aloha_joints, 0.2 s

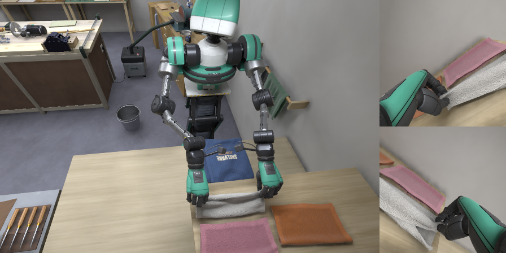R joints 61 16 -37 63 20 -62 26, 721 -166 411, 26 -1 -96, 96 -1 26, 0, tips 13 37 124, 25 50 126, 2 54 127, -13 47 122, -28 49 109. L joints 63 4 -37 56 11 -62 31, 723 69 416, 28 -1 -96, -96 0 -28, 2, tips 16 -35 124, 20 -54 126, 4 -50 125, -13 -47 121, -28 -49 109. Torso joints 456. Base. Camera 945 -255 1126, -63 10 -77, 13 99 2
[1.105, 0.077, -0.652, 0.983, 0.197, -1.083, 0.547, 0.02, 0.016, -0.035, 0.124, 0.020, -0.054, 0.126, 0.004, -0.050, 0.125, -0.013, -0.047, 0.121, -0.028, -0.049, 0.109, 1.063, 0.287, -0.641, 1.097, 0.349, -1.083, 0.459, 0.00, 0.013, 0.037, 0.124, 0.025, 0.050, 0.126, 0.002, 0.054, 0.127, -0.013, 0.047, 0.122, -0.028, 0.049, 0.109, 0.456, 0.000, 0.000, 0.000]

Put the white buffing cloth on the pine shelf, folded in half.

[1.110, 0.071, -0.657, 0.966, 0.179, -1.053, 0.554, 0.00, 0.019, -0.064, 0.111, 0.020, -0.033, 0.117, 0.005, -0.042, 0.121, -0.013, -0.047, 0.121, -0.028, -0.049, 0.109, 1.058, 0.289, -0.638, 1.094, 0.339, -1.052, 0.465, 0.00, 0.018, 0.067, 0.111, 0.019, 0.033, 0.118, 0.005, 0.041, 0.120, -0.013, 0.048, 0.122, -0.027, 0.050, 0.109, 0.456, 0.000, 0.000, 0.000]
